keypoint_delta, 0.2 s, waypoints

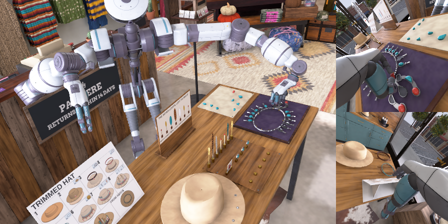R -417 679 1000, 0 100 0, 27 0 -96, 119, tips 21 -14 152, 30 130 154, 6 130 155. L 580 1028 1499, -6 100 -4, 85 8 53, 5, tips 24 -39 133, 27 -74 136, 9 -54 85. Base. Camera 1067, -6 56 83, 100 10 0

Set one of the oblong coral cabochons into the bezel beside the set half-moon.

R499498501501501501501500501t500500500 L499500502499499498506500502t500497499i500503498m500500500 B499500500
